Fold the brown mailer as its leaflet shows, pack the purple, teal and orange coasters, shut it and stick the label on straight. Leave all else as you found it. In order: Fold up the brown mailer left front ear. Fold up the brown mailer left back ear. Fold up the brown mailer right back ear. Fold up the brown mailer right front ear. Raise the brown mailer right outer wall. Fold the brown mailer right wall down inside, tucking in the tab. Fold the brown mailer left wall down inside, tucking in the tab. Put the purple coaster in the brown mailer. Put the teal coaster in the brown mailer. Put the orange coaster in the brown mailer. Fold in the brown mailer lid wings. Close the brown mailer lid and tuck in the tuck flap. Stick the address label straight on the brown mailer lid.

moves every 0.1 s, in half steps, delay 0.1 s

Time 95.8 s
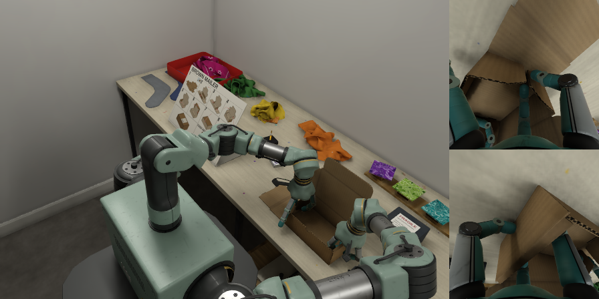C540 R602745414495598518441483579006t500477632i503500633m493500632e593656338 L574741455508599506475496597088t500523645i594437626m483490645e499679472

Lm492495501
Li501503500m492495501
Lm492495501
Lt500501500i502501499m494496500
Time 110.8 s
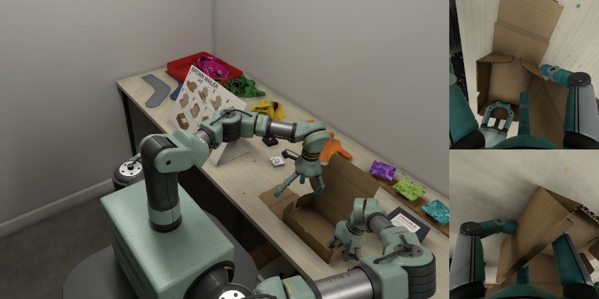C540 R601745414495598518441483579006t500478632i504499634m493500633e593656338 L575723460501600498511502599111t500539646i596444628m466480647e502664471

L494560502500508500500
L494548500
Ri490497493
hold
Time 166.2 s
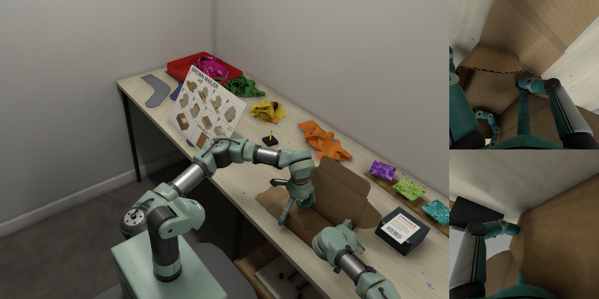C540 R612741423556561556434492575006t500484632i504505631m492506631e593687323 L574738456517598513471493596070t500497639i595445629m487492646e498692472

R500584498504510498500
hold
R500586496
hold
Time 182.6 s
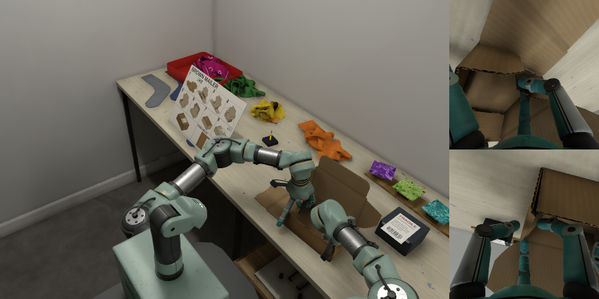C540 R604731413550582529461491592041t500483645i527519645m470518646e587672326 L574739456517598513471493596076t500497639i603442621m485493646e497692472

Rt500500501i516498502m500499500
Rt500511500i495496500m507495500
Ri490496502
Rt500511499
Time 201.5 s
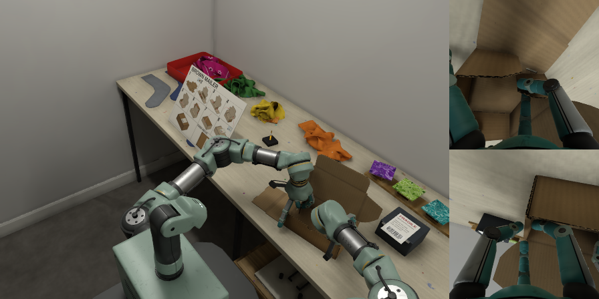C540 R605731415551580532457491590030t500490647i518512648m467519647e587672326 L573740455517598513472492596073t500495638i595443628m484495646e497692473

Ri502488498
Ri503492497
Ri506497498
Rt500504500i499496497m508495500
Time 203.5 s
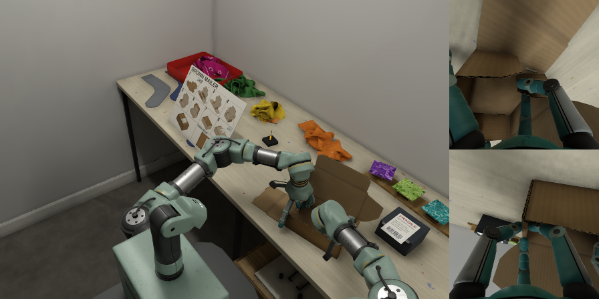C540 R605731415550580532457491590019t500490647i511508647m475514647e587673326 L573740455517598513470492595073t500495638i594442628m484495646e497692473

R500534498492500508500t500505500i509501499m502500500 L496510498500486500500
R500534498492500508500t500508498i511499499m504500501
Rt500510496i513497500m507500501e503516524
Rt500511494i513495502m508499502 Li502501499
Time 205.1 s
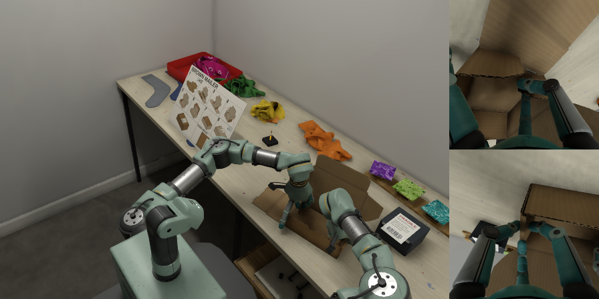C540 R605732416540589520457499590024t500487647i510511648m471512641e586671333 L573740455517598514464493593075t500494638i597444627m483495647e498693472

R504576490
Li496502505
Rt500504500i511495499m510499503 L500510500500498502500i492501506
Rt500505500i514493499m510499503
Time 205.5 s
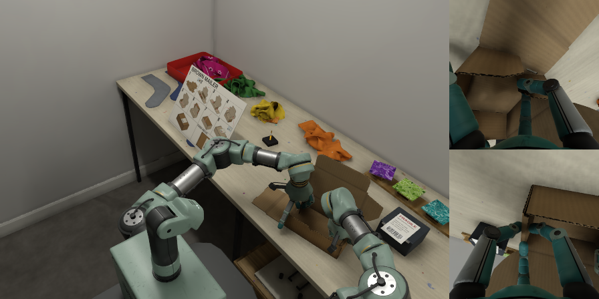C540 R605732415539590519457500590023t500490646i509512647m471516639e585671333 L573740455516598514464492593076t500494638i600445625m483495647e498693472

Rt500507500i514493499 L500510500i495499503
R500568490t500511497i513492499m512503504
Rt500515493i506494500m514506503 Li500497499
R500572488479502517500t500517489i498496501m514506503 Li501497498
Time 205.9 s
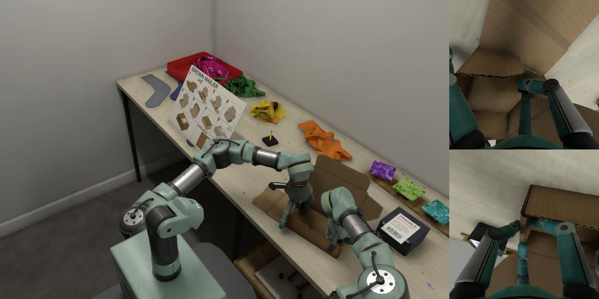C540 R605733416539590518457500590030t500489650i523507646m470514636e585672334 L573740455517598514464492593074t500494638i595444629m483494647e498693472

R500580490477502519500 Li502498498
R498588490473502523500
R498594492473502523500t500501499i486500498m509496504
R498594490473500521500t500502499i483502497m509496504
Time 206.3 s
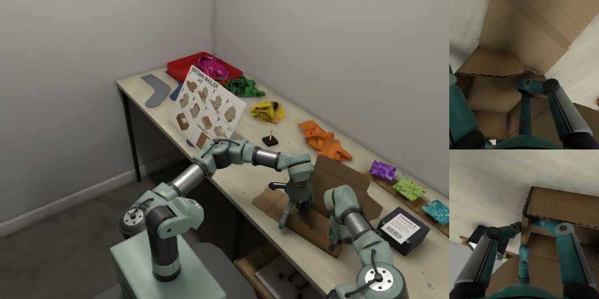C540 R606734416535593514458502591030t500491647i523509648m469517631e585672336 L573740455517598514464492593076t500494638i599442625m483495647e498693472

R504506500500500500500m510497505 L502506502500500500500
Rt500508497i490500498m513502505
Rt500512494i494499498m513505504
R498510494t500514493m513506502 Li497503504
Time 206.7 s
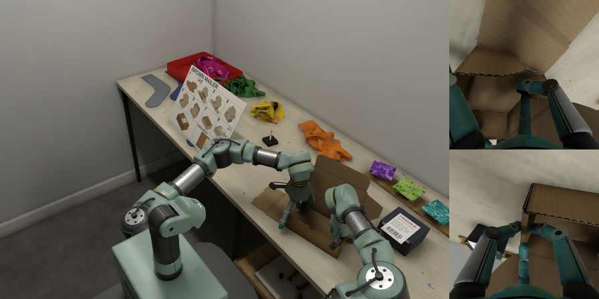C540 R607733416535592516457501590021t500491647i509514647m475515631e585672336 L573740455517598514465493593077t500493637i599442625m483494647e498693472

Li495504505
Rt500499500m505492503 Li495505506
Rt500500499i494482495m502488503 Li494505506
Rm501486503 L498506500i495503505
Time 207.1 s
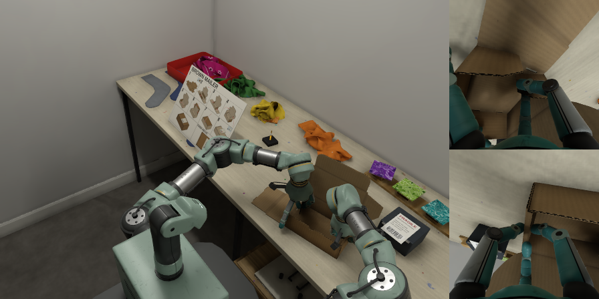C540 R607733416535592515458501591019t500492646i508515646m478517632e585671335 L573740455517598514465493593074t500493637i596445628m483494647e497693472

Rt500505498i495484496m501486502
Rt500510496m502487502 Li497499503
Rt500516493m503488502
Rt500521490m504491502
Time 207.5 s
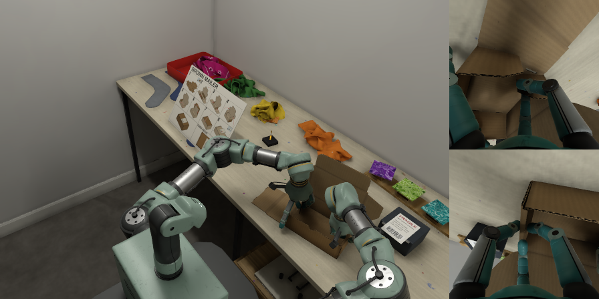C540 R606732417535592515457501590016t500487648i508509647m478509633e585671336 L573740455517598514464493593075t500493637i597444628m483494647e497692472

Li499502501
Li499502501
Rt500507496m509499502 Li499503502
Rt500510493m510501502 Li496504503
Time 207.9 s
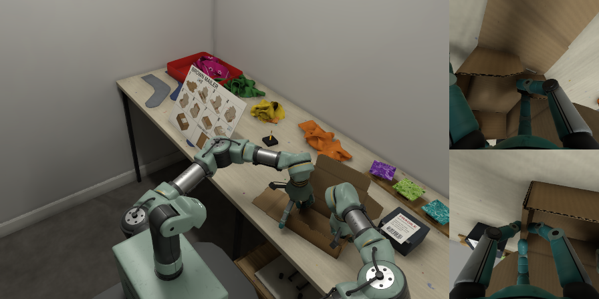C540 R606732417535592516457501590016t500489648i508510647m479509634e585671336 L573740455517598514465493593075t500493637i597444627m483494647e497692472

Rt500514490m511503502 Li497503503
Rt500518487m512504502 Li497501502
Rt500521486m513505502
Rt500523486
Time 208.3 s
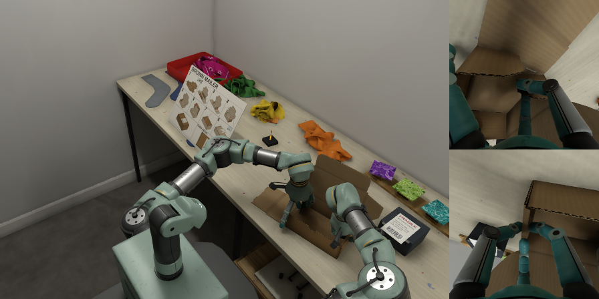C540 R607732417535592516457501590015t500491646i510512648m481511635e585671335 L573740455517597514465493593072t500493637i594447630m483494647e497693472

Lt500519508i502499499m492495499
Lt500514504i503499498m493496498
Lt500512501
Lt500512501i499501501m490494501
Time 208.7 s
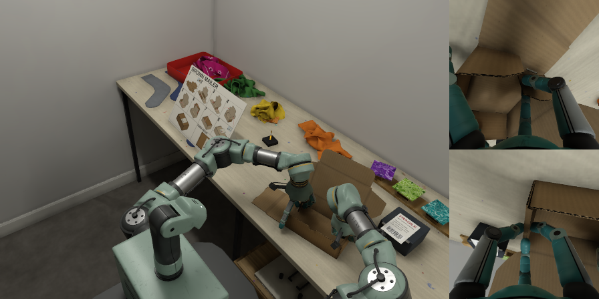C540 R607732416535592516458500591015t500493645i511514649m482513635e585671335 L573740455517598514464493593075t500504642i597446628m480493645e497693472

Lt500516503i497502503m490494502
Lt500520506i495503504m492495502
Lt500520504m496498501
Li495502504
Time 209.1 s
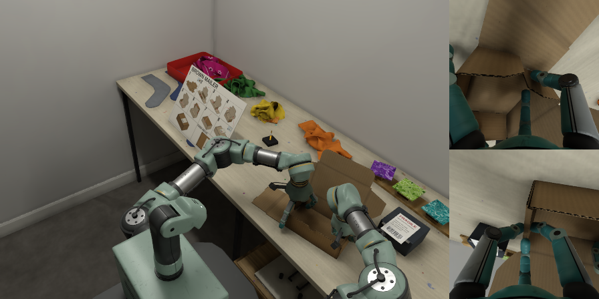C540 R607732416535592516458500591015t500493645i511514649m482513635e585671335 L573740455516598514464493593095t500524645i594448630m469486647e497693472

Li497501502
Li499499500
Li501498499
Li504496496
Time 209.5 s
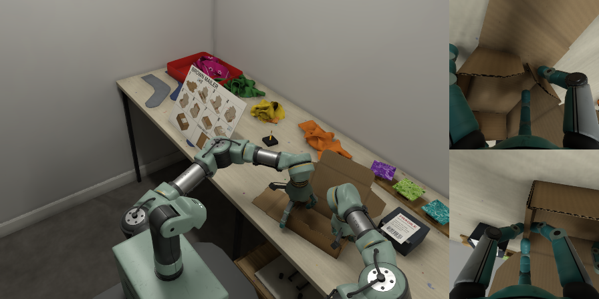C540 R607732416535592516458500591015t500493645i511514649m482513635e585671335 L573740455516598514464493593100t500534646i592448632m468486647e497693472

hold
Li504497496
L498482500i504498496
L496446500i504500497
L496418498500506500500i503501498
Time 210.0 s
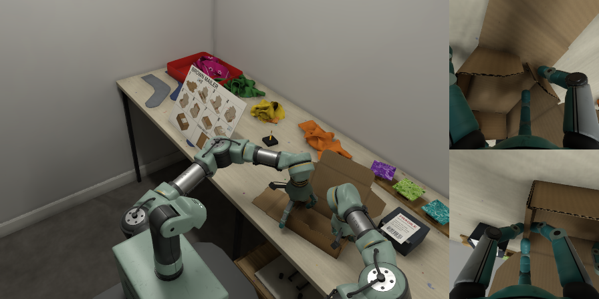C540 R607732416535592516458500591015t500494645i511514649m482514635e585671335 L573739455516598514464493593104t500534646i596445629m468486647e497692472

L498416496496520502500i501501499m500499500
L502438492494532504500t500501501i500499500m501498500
L508462494492542504500i500498499m501497500
L510480492492544504500i501497498
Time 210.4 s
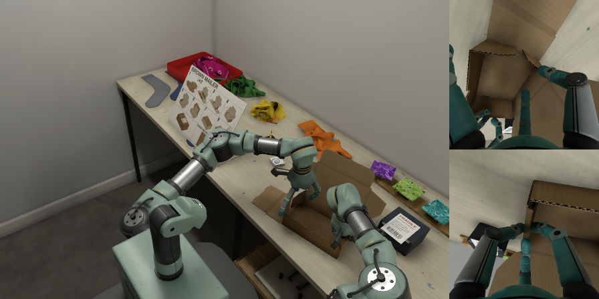C540 R607732416535592516458500591015t500494645i511514649m482514635e585671335 L573726455517598511473494596103t500535646i596447629m469485647e497683470

L510488494492546504500
L508492494492546504500m500499500
L508492494490548504500
L506494494492538504500i501499499
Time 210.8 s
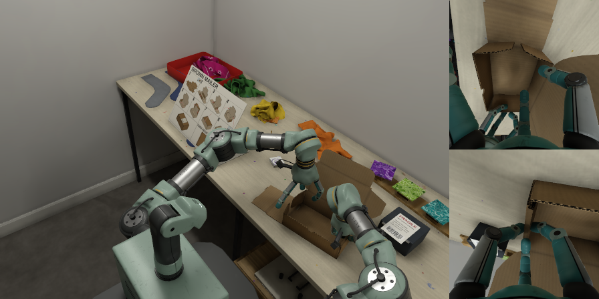C540 R607732416535592516458500591015t500494645i511514649m482514635e585671335 L575722453515599500504499600105t500535647i596445628m469483647e498681468

L504498494494524502500
hold
hold
hold
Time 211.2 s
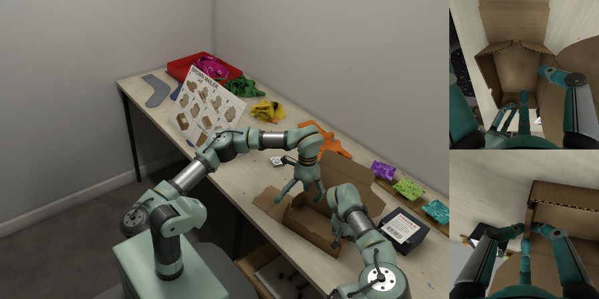C540 R607732416535592516458500591015t500494645i511514649m482514635e585671335 L577722452514599495518503598106t500535647i597444627m469483647e499681466

hold
hold
L496504500
hold
hold
L498504500
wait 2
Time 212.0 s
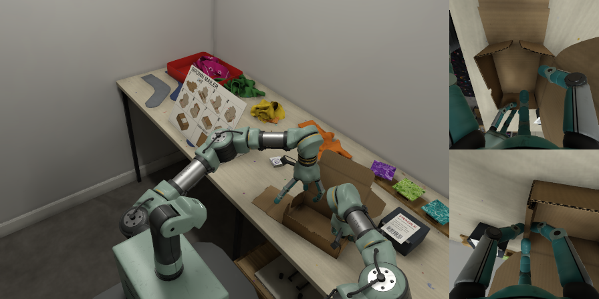C540 R607732416535592516458500591015t500494645i511514649m482514635e585671335 L577722453514599495518503598106t500535647i597444627m469483647e499681467

hold
Lt500487501i490506510m485491501
Li485509513m483490501
Lt500486500i485509512m483490501
Lt500489499i484509511m483490499
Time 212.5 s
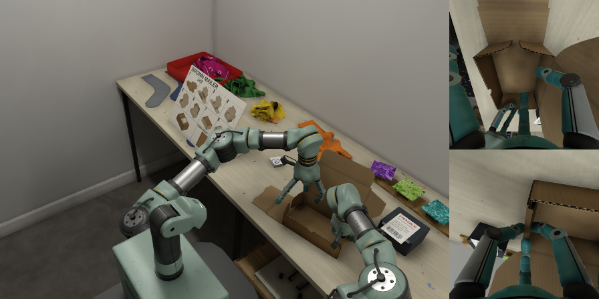C540 R607732416535592516458500591015t500494645i511514649m482514635e585671335 L577722453514599495518503598102t500526648i590448634m460477648e499681467

Li483509509m483490497
Li483510508m483490496
Li483510507m483490495
Li482510505m483490493
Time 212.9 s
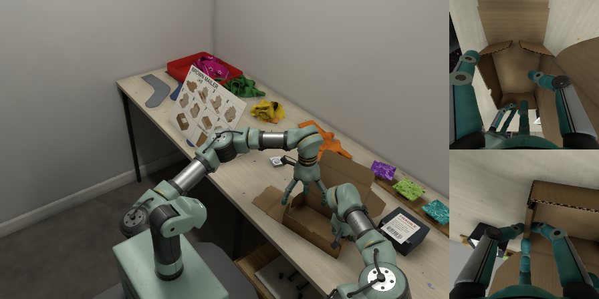C540 R607732416535592516458500591015t500494645i511514649m482514635e585671335 L577722453514599495518503598096t500516647i573458645m443467647e499681467

Li482510504m483490492
Li482510503m485491492
Li482510501m489494494
Li482510500m492495495
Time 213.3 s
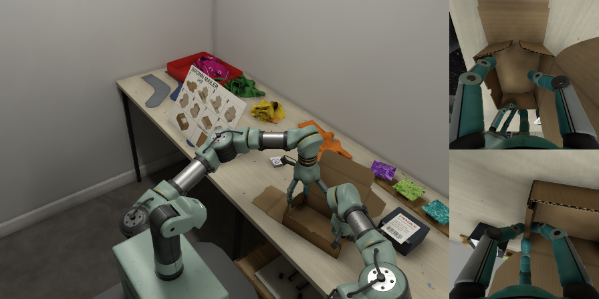C540 R607732416535592516458500591015t500494645i511514649m482514635e585671335 L577722453514599495518503598094t500516647i550471652m420454638e499681467

Li482510498m493496496
Li502499498m500500502
Li483510496m495497497
Li485509497m494497496
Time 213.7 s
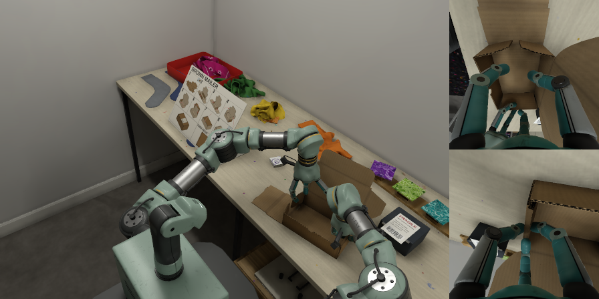C540 R607732416535592516458500591015t500494645i511514649m482514635e585671335 L577722453514599495518503598087t500516647i532481651m411449634e499681467

Li485509497m492496493
Li489507497m494496494
Lm496497496
hold
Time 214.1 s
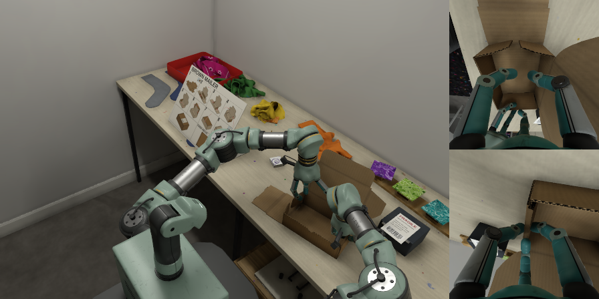C540 R607732416535592516458500591015t500494645i511514649m482514635e585671335 L577722453514599495518503598081t500516647i518489648m406446630e499681467

Lm497498497
hold
hold
L513540484502498502500
L527576469
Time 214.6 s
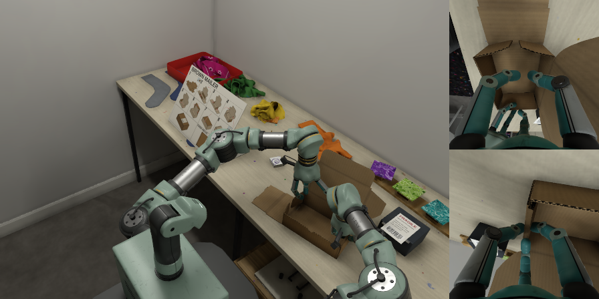C540 R607732416535592516458500591015t500494645i511514649m482514635e585671335 L577722453514599495518502598079t500516647i514492647m404444628e499681467

L539606457504500504500
L541602457506500506500
L537588463508500508500
L529570469508498508500
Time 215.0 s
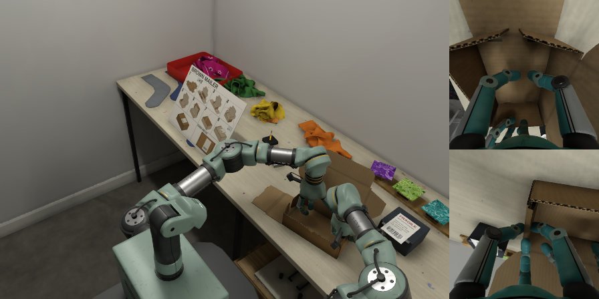C540 R607732416535592516458500591015t500494645i511514649m482514635e585671335 L584738446511599498518500598079t500516647i514492647m404444628e506689463

L517542481506500506500
hold
L498508498i500499501
Lt500500499i500498501m498499498
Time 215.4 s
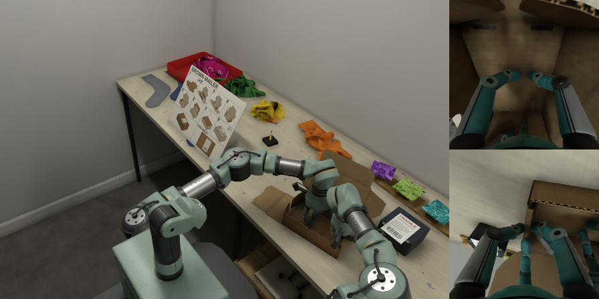C540 R607732416535592516458500591015t500494645i511514649m482514635e585671335 L587745443507600501517498598078t500515647i513493646m404444628e512692457

Li500497502m496499497
L498508498i500496502m495499496
R494522496 L502508494502500500500i500495503m495498495
R494520496 L508510490502500502500t500500501i501494503m497499497
R494516496 L512512486
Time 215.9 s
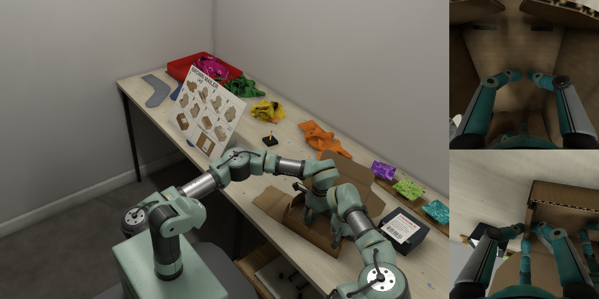C540 R607732416535592516458500591015t500494645i511514649m482514635e585671335 L587745443507600501517498598078t500515646i513493646m403444628e512692456

R494514496 L513516482502500504500i501499499m498499497
L513518480i500500498m496500496
L511518480506498506500i501500497m493500494
Li501499498m492500494
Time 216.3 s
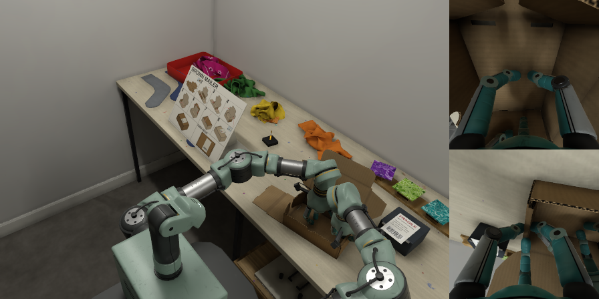C540 R607731416535592515458501591014t500494645i511513649m484513635e585671335 L588745443507600501517498598075t500515647i513493646m409446633e514692454

Lt500501500i500499500m492501494
Li500500501m492500494
hold
hold
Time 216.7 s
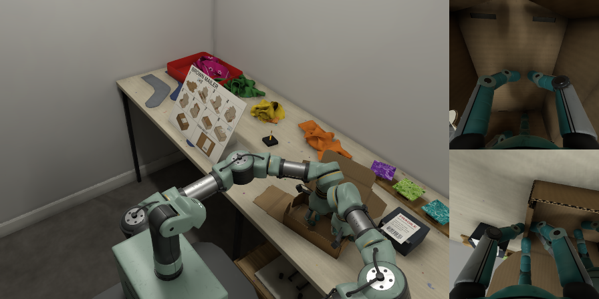C540 R607731416535592515458501591013t500494645i511513649m484513635e585670335 L589745442506600503517496598073t500515646i514492645m411451636e515692452

R492512498 L500514492500500502500i499500503m495492493
R492510498 L502516490498500500500t500499500i497501502m498491494
R492508498 L504516490i496501502m499489494
R492506498 L504518490498502498500i496499502m498488493
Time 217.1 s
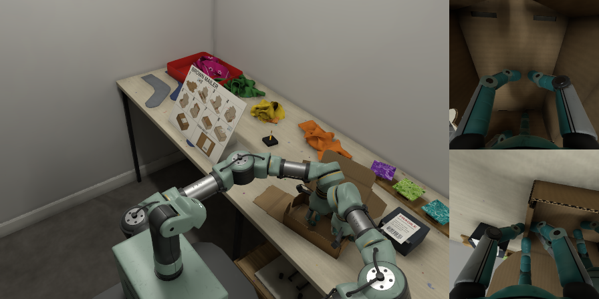C540 R607731416535592515458501591013t500494645i511513649m484513636e585670335 L590745441506600502517497599071t500516647i514494646m412451637e515692452

Li497496502m494488490
L500518490i501493503m489490489
hold
hold
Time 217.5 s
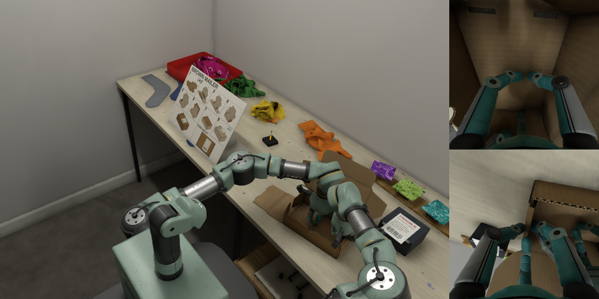C540 R607731416535593515458501591013t500494645i511513649m485513636e585670335 L590745441507600501516498599067t500515646i510496646m417445637e515693452

Lt500501500i505496501m486502490
Lt500502501i508493502m485504490
R492504500 L500516490i508492501m485504490
R492502500 L500514488t500504502i509490502m484503489
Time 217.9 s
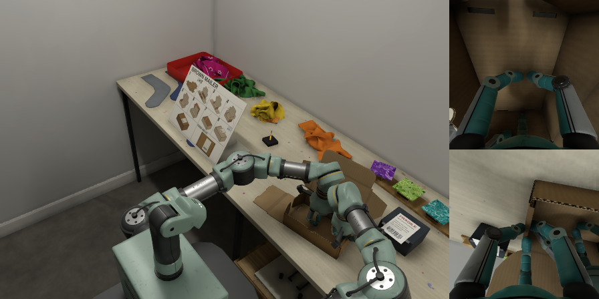C540 R607731416535593514458501591012t500494645i511512649m485514636e585670335 L590745441507600502517497598069t500514646i510495645m413448635e515693452

Lt500505503i511489504m486501491
R492502502t500499501m496495504 L500514490i510492505m488499491
Rm496490503
Rt500499502m497488503
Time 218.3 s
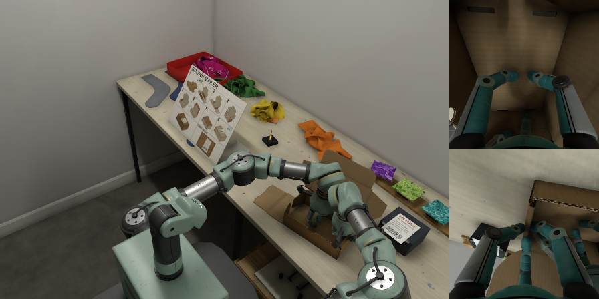C540 R607731416535593514458502591012t500494645i511512649m485513637e584670335 L590745441507600502518497598074t500515647i515490645m409455636e515692452

Rt500505498m496488502 Lt500500499i498503502m493487490
R498506496t500512495m496493503 Li495506501m492492492
Rt500517491m495500504 Li495508501m490492490
Li496509500m489495489
